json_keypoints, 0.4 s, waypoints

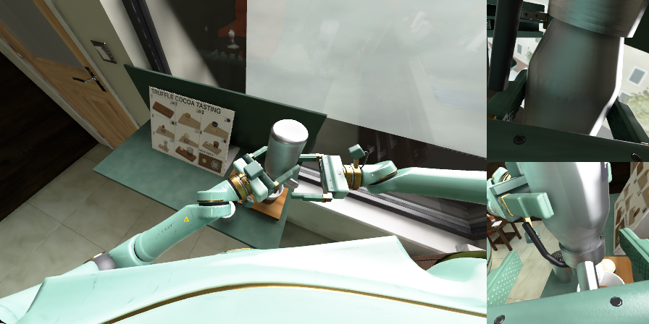R 310 -175 265, 22 96 -17, 97 -22 0, 110. L 339 -138 315, 47 -88 9, 88 47 0, 79. Base. Head -6 55. Camera 97 -8 661, 57 -6 -82, -10 -99 0
{"right": {"points": [283.1, -290.3, 284.9, 246.3, -160.5, 264.5, 372.9, -189.5, 264.8]}, "left": {"points": [282.3, -32.6, 304.6, 382.4, -114.8, 315.2, 294.6, -161.4, 315.7]}, "base": [0.0, 0.0, 0.000], "head": [-0.105, 0.961]}

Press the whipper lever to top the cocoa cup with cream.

{"right": {"points": [293.3, -242.2, 275.9, 256.7, -112.3, 255.3, 383.2, -141.6, 255.7]}, "left": {"points": [281.3, -32.1, 306.4, 373.6, -118.4, 317.2, 301.3, -156.9, 317.1]}, "base": [0.1, -0.6, 0.001]}
